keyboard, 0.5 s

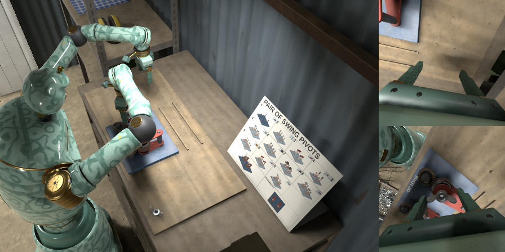R -269 1099 1031, 0 100 -1, 20 1 98, 74. L -212 1076 1254, 0 100 0, -47 0 88, 90. Base. Camera 1233, -1 75 66, 100 1 0

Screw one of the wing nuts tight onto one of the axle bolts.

R> q56
